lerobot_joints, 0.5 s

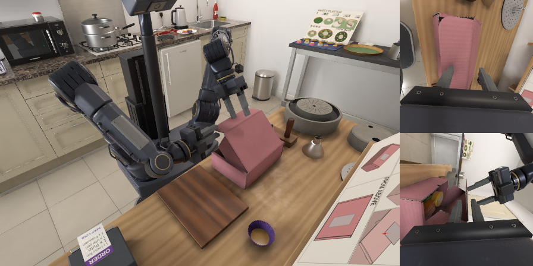R joints -9 10 -3 125 78 74 -57, 328 13 161, -5 100 0, -25 -1 97, 20. L joints -25 -10 22 109 -35 74 -37, 340 119 192, 54 3 -84, 84 5 54, 55. Torso joints 355. Base. Camera 748 -382 586, -63 50 -60, 63 77 -3
{"right_j1.pos": -9.2, "right_j2.pos": 10.4, "right_j3.pos": -3.0, "right_j4.pos": 124.8, "right_j5.pos": 78.0, "right_j6.pos": 74.3, "right_j7.pos": -56.6, "right_grip.pos": 18, "left_j1.pos": -25.1, "left_j2.pos": -10.3, "left_j3.pos": 22.3, "left_j4.pos": 108.7, "left_j5.pos": -35.4, "left_j6.pos": 74.5, "left_j7.pos": -37.4, "left_grip.pos": 50, "t1.pos": 355.1, "forward.pos": 0.0, "left.pos": 0.0, "turn_left.pos": 0.0}

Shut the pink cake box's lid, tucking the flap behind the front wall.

{"right_j1.pos": -8.7, "right_j2.pos": 15.9, "right_j3.pos": -3.8, "right_j4.pos": 101.3, "right_j5.pos": 54.5, "right_j6.pos": 84.0, "right_j7.pos": -56.5, "right_grip.pos": 18, "left_j1.pos": -25.1, "left_j2.pos": -10.3, "left_j3.pos": 22.3, "left_j4.pos": 108.7, "left_j5.pos": -35.5, "left_j6.pos": 74.4, "left_j7.pos": -37.4, "left_grip.pos": 50, "t1.pos": 355.1, "forward.pos": 0.0, "left.pos": 0.0, "turn_left.pos": 0.0}
